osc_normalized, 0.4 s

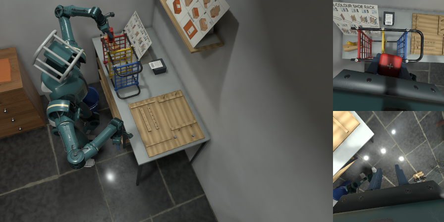R 368 -344 310, 3 -27 -96, -16 -95 26, 36. L 296 409 542, 41 13 -91, 17 -98 -6, 42. Base. Camera 425 -958 1854, 15 49 -86, 99 -6 14

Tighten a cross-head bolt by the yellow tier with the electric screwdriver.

[0.000, 0.000, 0.000, 0.000, 0.000, 0.000, 0.34, -0.150, 0.106, -0.006, -0.071, -0.022, 0.061, 0.42, 0.000, 0.000, 0.000]
